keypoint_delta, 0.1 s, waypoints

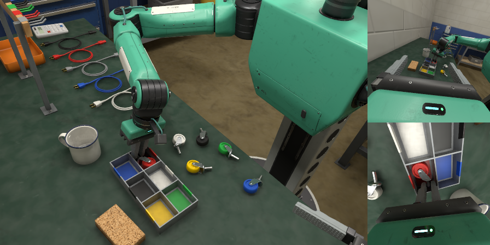R -98 623 520, -20 98 -6, -77 -19 -61, 13. L 167 392 173, -77 7 64, 64 -4 77, 110. Camera 1455, 4 69 72, 100 -5 0

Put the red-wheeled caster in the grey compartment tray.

R501469498497500502497500502 L500500500500500499500500499
